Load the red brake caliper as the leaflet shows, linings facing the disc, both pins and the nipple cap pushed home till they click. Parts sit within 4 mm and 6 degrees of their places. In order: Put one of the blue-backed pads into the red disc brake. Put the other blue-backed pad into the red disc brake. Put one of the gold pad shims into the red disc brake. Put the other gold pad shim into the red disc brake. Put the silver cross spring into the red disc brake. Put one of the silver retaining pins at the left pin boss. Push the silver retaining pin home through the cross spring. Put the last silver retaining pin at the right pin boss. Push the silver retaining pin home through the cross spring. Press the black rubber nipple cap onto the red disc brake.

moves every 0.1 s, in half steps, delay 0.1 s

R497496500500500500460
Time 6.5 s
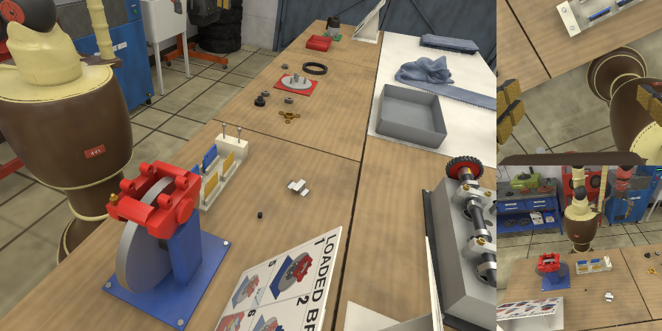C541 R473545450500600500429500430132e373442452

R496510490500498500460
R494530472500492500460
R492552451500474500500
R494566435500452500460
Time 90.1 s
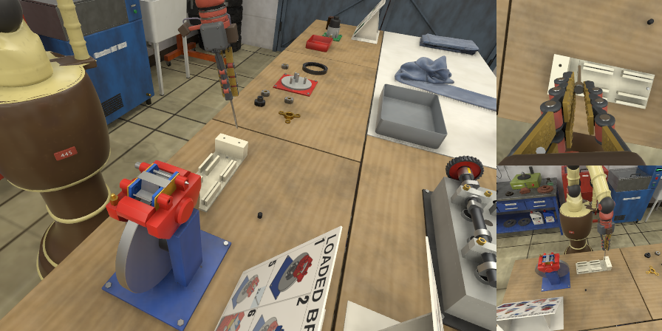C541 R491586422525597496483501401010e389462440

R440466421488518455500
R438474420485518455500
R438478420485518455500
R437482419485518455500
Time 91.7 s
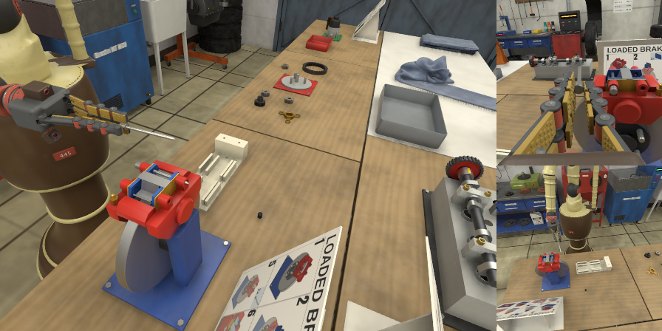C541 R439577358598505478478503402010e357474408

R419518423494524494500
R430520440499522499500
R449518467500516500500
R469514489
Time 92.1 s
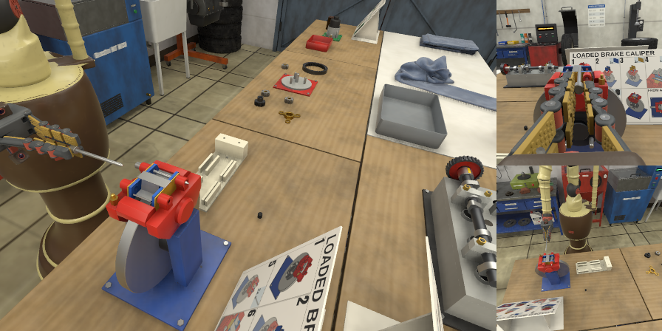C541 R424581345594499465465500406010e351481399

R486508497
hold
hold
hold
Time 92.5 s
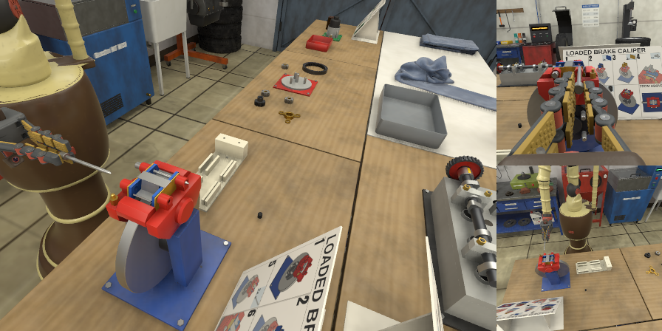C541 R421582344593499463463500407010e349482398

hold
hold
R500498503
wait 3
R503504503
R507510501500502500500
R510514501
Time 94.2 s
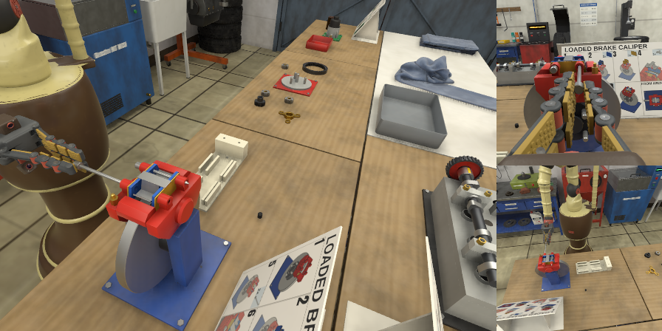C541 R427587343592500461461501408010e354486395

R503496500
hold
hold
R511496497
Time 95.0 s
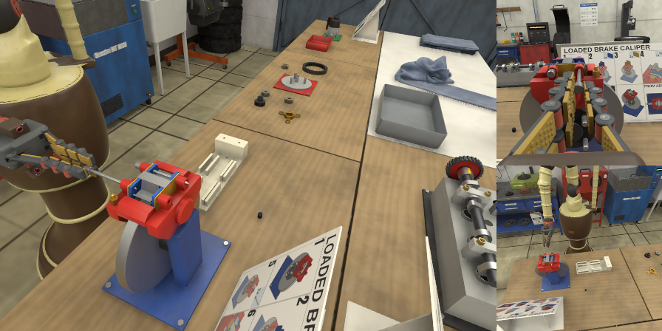C541 R433587340592499462462500408010e357487395

R517496494
R508496497
hold
hold
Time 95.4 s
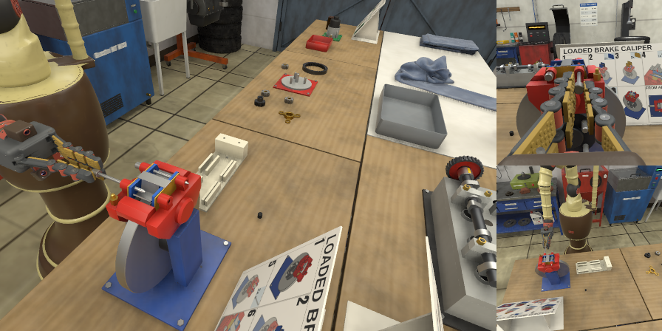C541 R436587338592500461461501408010e359487395

hold
R499496501
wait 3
R500496503500500500510
R500496503500500500507
hold
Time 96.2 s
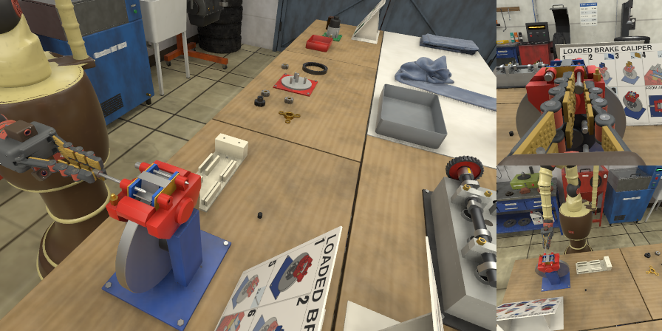C541 R436587338592500461461501408010e359487395

hold
R499498501
hold
hold
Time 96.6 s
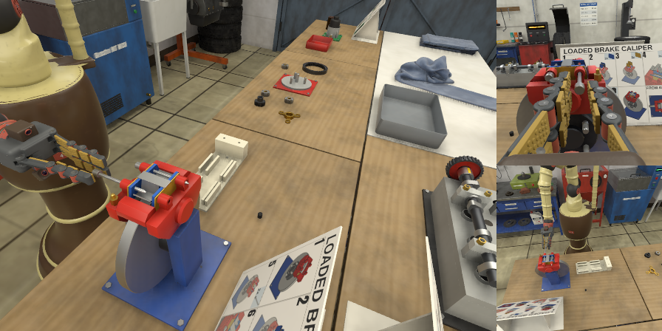C541 R436587339592500461461501408020e359487395

R490496504
R480496509
R476494510499500501500
R480494512501500504483
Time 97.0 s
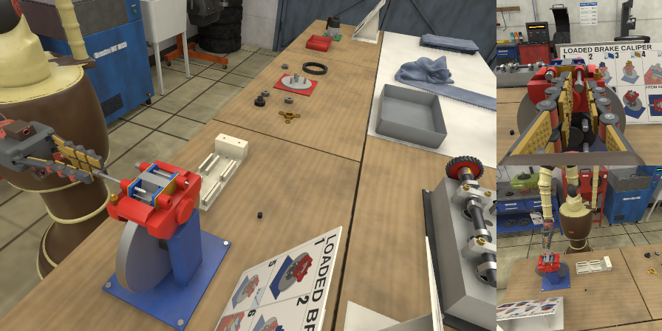C541 R435587339592500461461501408017e358487395

R492496511504502510500
R503496511506502517500
R504494510506500514500
hold
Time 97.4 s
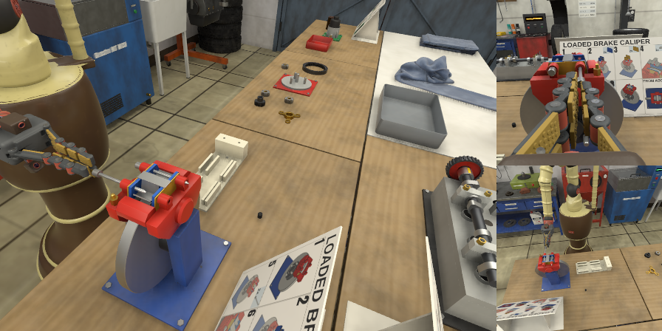C541 R433586341592507461460500408000e357482399

R507498499
R518498493
R527498490
R532496487
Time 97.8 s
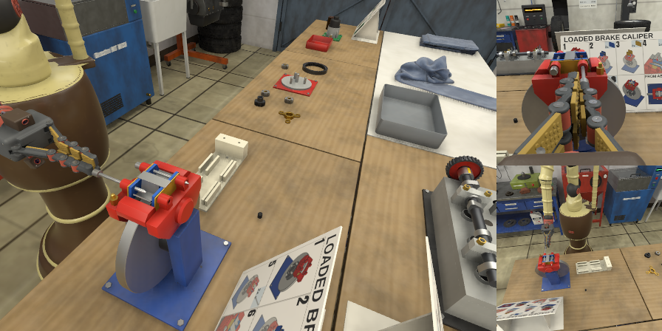C541 R435586341592510461461500408000e357480400

R538496484
R548496480
R549496478
R549496481
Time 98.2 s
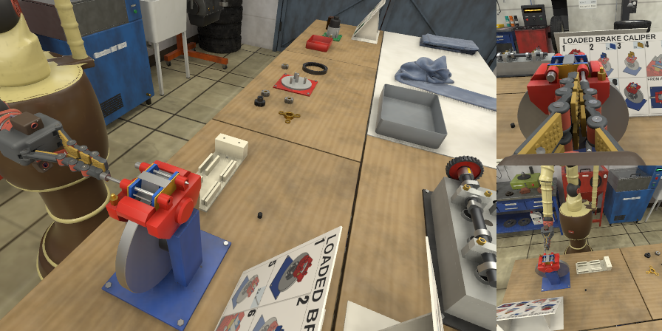C541 R440586338592510461461501408000e361482399

R541496484
R528496488
R517496494
hold
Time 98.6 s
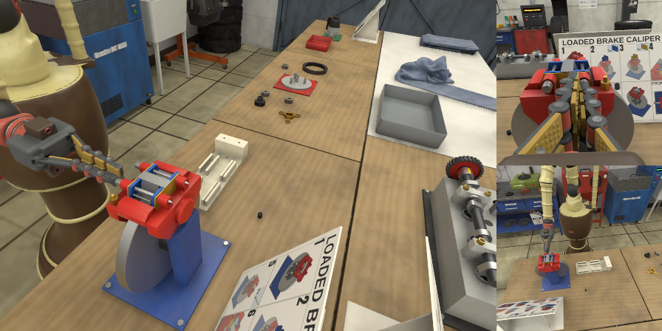C541 R447586336592510461461500408000e364483398

hold
R489496506499500501528
R462496519499502501500
R431492539500504506500
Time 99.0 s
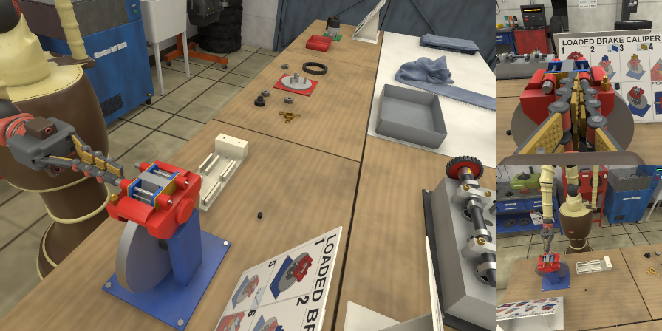C541 R447586336591510461461500408000e364482398

R413482555502504510500
R428470559500504514500
R460468558502502518500
R502466558502500527500
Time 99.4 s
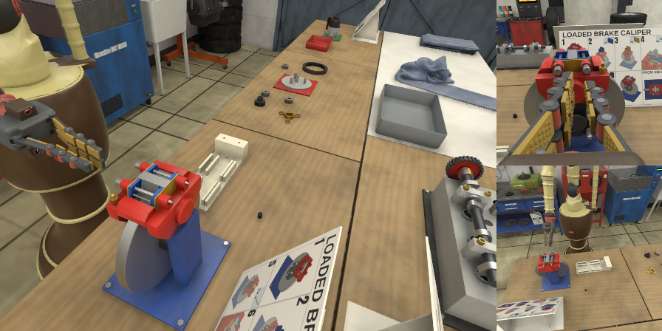C541 R432584345589516458458498409018e355474407

R532466559500500534500
R560468556498500542500
R575476552496498547500
R587486543493496550500
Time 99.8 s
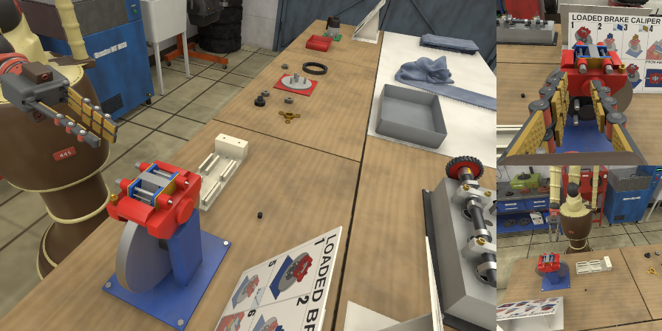C541 R437578357583537457459488410028e351461427

R587500534492494551500
R581510529495488545500
R572514523496486538500
R568520519498482537500
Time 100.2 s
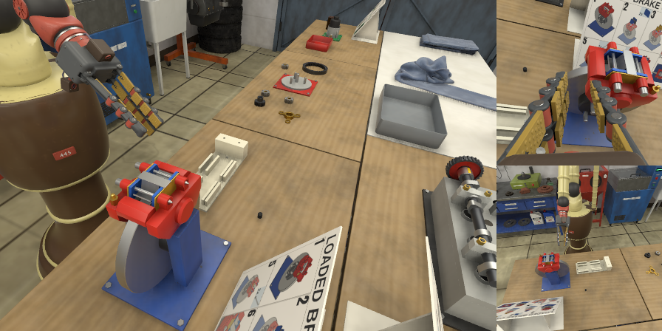C541 R456578364567561458470470409028e354457435

R575526520502476538500
R579536519505470541500
R581546518505468541500
R581552518506468540500
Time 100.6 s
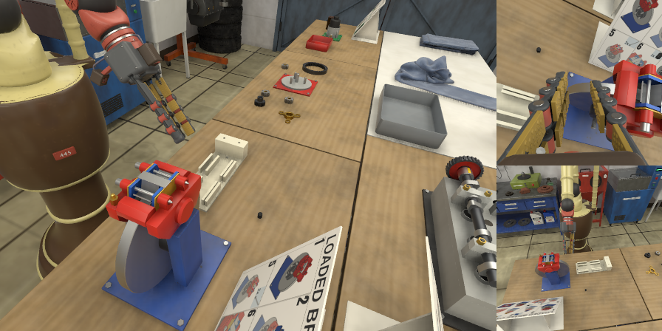C541 R472584367553578468494465406028e367460430

R575554515507468538500
R569556512509470537500
R564560509509470537500
R559564505509470534500
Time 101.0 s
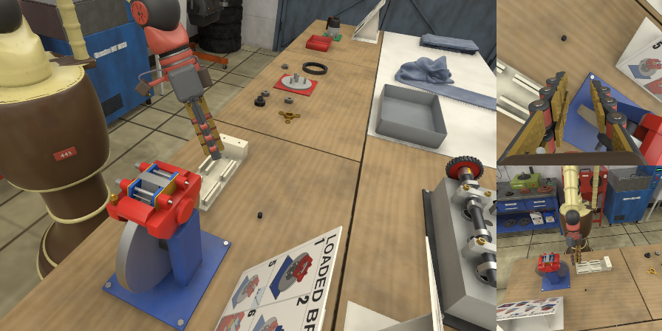C541 R489596370534593482525473407028e390469421

R557566502510472532500
R552566501510474530500
R552572501510476524500
R554582499509478520500
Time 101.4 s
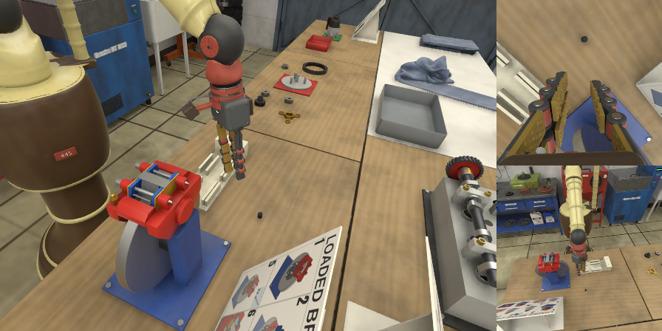C541 R503612370509599495551491414028e416492412

R554588499506484514500
R554592499503490506500
R544580498500496500500
R531562497
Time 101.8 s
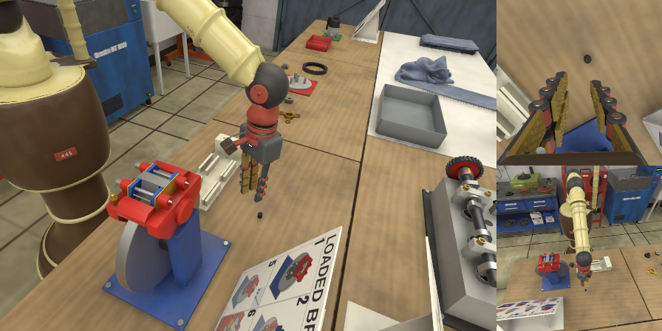C541 R513629370499600500559501419028e427510408

R517530497499500496500
R503510500
hold
Re499542501
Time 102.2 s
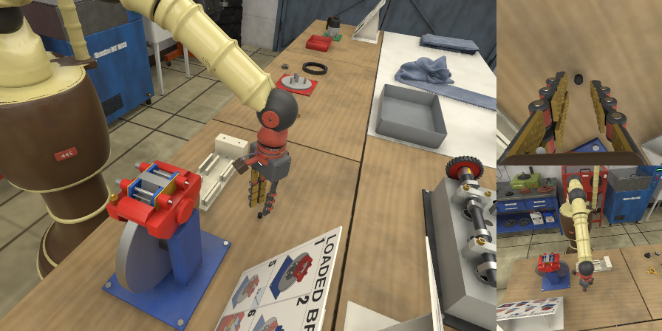C541 R518639370500600500560500420028e431520407

Re499546501
Re500542500
hold
hold
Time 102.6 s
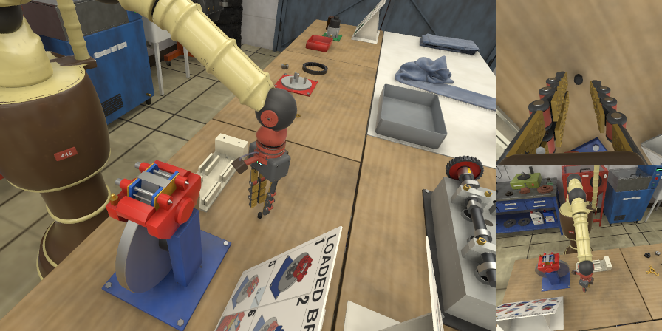C541 R518639370500600500560500420028e431520408

R494494500
hold
R494494500
hold
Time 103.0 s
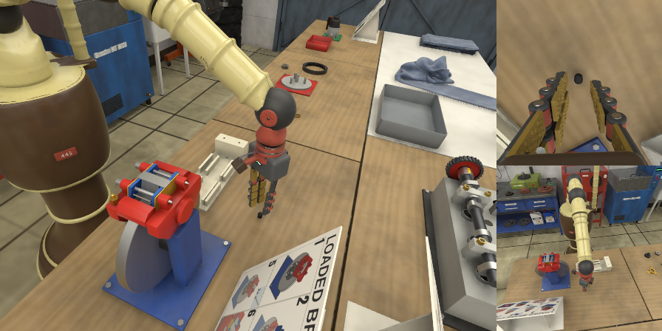C541 R518638370500600500560500420028e431520408

hold
Re501540499
hold
hold
R497508500
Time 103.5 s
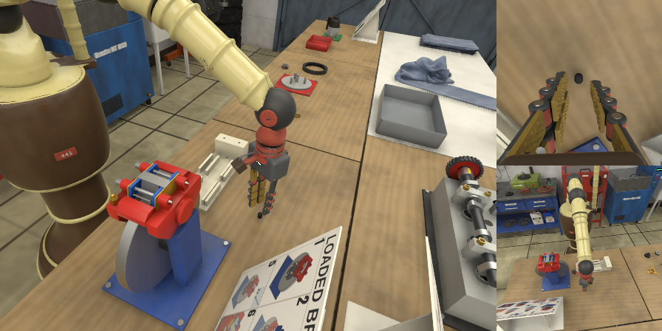C541 R517638370500600500560500420028e430520408

R497522500
R496528501
R499522501500500500500
R499518501
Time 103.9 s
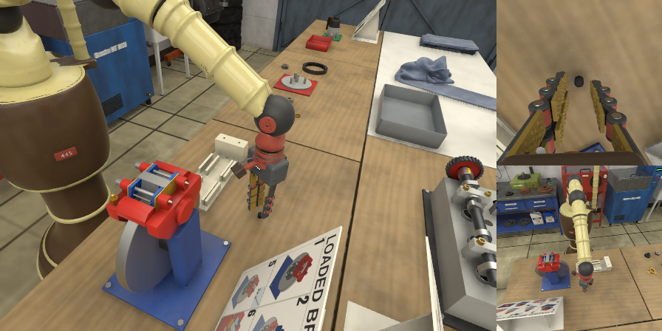C541 R517643370500600500560500420028e431523407

R496516501
hold
hold
R497494500
